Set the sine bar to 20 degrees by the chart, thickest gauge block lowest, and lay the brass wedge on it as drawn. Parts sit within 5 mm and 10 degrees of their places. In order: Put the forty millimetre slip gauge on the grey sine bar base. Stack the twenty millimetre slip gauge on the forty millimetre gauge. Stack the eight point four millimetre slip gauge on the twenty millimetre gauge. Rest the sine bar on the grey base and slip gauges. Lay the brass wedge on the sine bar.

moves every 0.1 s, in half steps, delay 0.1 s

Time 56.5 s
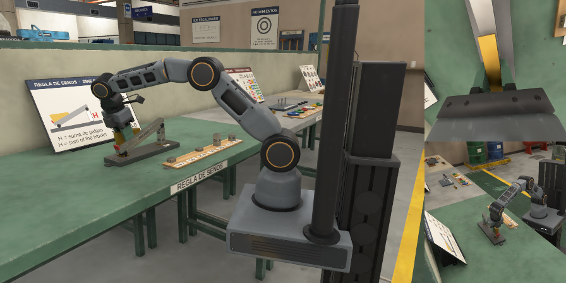C516 R424570509520594527580500441022e495512477

R500510500
R501508499500502500500
R501506499
hold
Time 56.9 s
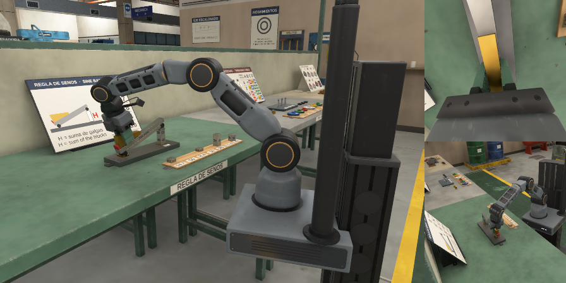C516 R424573509521594527580499440022e494513477

hold
R500502500499500499520
hold
hold
hold
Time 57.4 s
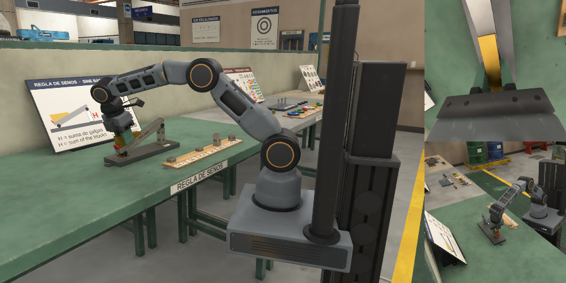C516 R424573509521594527580499440022e494513477

R501500501
hold
hold
hold
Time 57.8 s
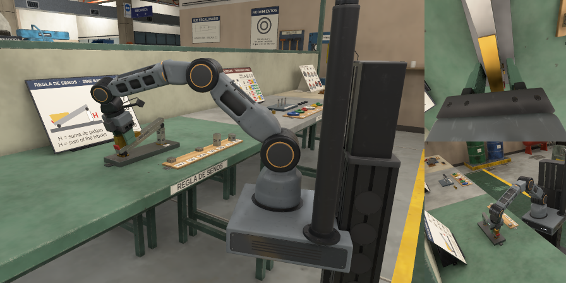C516 R424573509521594527580499440042e494513477

R499472499
R499442499500500500540
R503416497501500501540
R510406496499500501540
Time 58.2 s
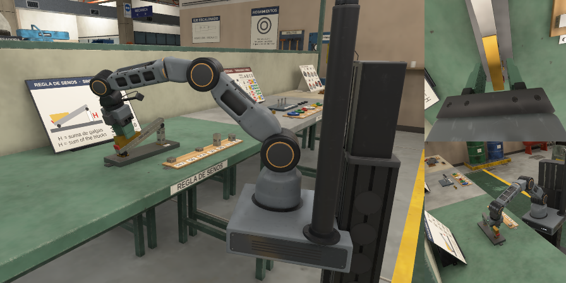C516 R424565509521594527580499440042e495513477

R534408488496500504540
R559422480492500506540
R583446470487500510540
R595470464483500511536
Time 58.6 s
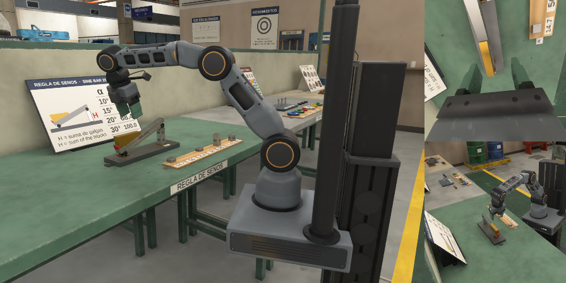C516 R432548506518596523580500440062e503505476

R600480464480500514500
R602482463477500514500
R599482463477500514500
R595484464482500513500
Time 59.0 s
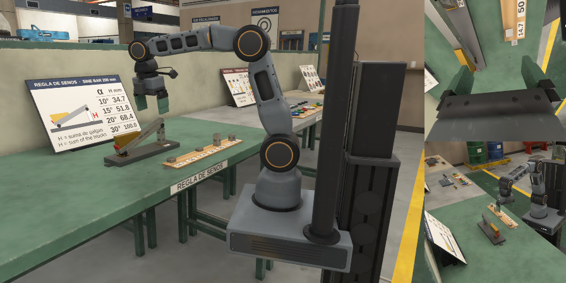C516 R453544498507599509580500440094e527492471

R583486470486500509500
R568488477489500506500
R538494487
R513498496
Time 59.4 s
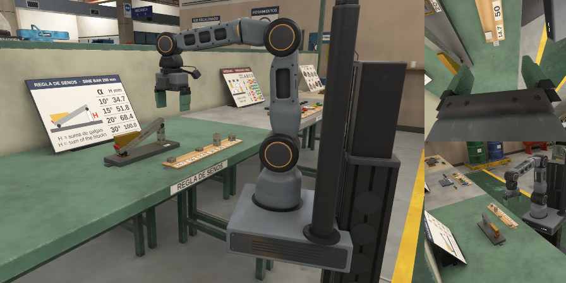C516 R469541492500600500580500440094e548489465

hold
hold
hold
hold
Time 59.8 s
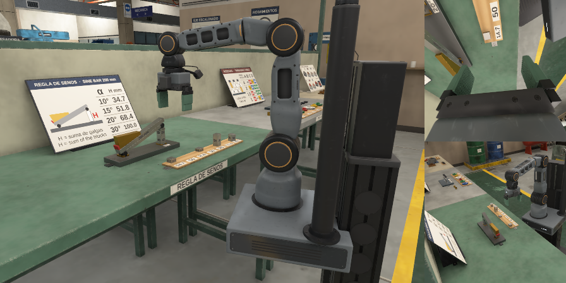C516 R470541491500600499580499440094e549489465

hold
hold
hold
hold
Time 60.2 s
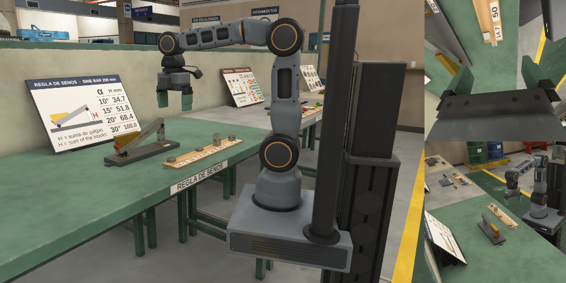C516 R470541491500600499580499440094e549489465

hold
hold
hold
hold
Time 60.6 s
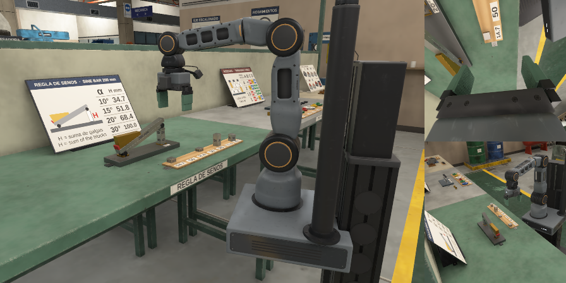C516 R470541491500600499580499440094e549489465

done
